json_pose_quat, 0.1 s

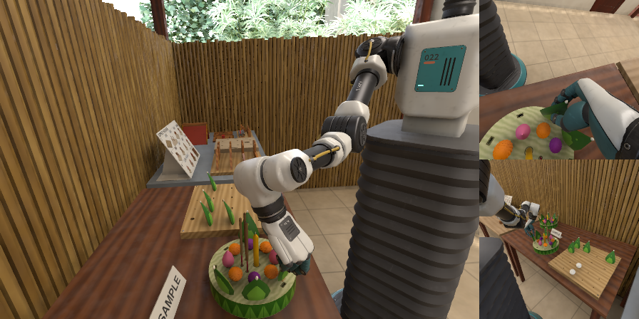R 535 -117 98, -16 -28 -94, -7 96 -28, 9, tips 15 34 125, 24 56 126, 6 58 126, -10 43 56, -22 42 51. Base. Camera 888 131 493, -62 -71 -33, -74 67 -4
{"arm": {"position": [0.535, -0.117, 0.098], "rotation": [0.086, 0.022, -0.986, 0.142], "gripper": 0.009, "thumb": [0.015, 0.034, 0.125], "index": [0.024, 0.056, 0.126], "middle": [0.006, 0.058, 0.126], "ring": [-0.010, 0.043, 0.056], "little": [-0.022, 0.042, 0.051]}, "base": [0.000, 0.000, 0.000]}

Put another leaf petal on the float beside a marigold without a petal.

{"arm": {"position": [0.536, -0.117, 0.093], "rotation": [0.083, 0.026, -0.986, 0.139], "gripper": 0.000, "thumb": [0.016, 0.047, 0.121], "index": [0.022, 0.049, 0.124], "middle": [0.006, 0.052, 0.123], "little": [-0.021, 0.041, 0.052]}}
